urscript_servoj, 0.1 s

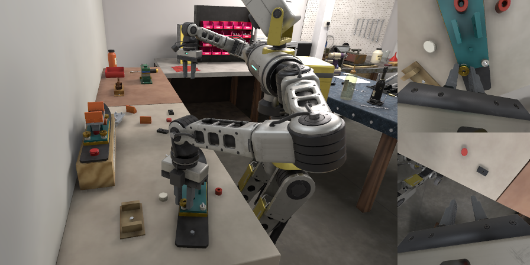R joints 66 85 -48 116 96 -108 -22, 336 -390 212, 0 0 -100, 81 -59 0, 34. L joints 75 81 -91 122 79 -78 -77, 332 339 46, 0 0 -100, -87 49 0, 23. Torso joints 432. Base. Camera 319 908 514, -3 -91 -42, -100 1 3
servoj([1.1535, 1.4756, -0.8305, 2.0310, 1.6839, -1.8831, -0.3828]) # right
rq_move(176) # right
servoj([1.3061, 1.4217, -1.5901, 2.1360, 1.3865, -1.3539, -1.3480]) # left
rq_move(201) # left
set_torso([0.432])
set_base([0.000, 0.000, 0.0000])

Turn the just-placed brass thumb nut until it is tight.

servoj([1.1556, 1.4700, -0.8296, 2.0283, 1.6826, -1.8886, -0.3804]) # right
servoj([1.2814, 1.4155, -1.5842, 2.1279, 1.3744, -1.3413, -1.8796]) # left
rq_move(255) # left
set_base([0.000, 0.000, 0.0001])
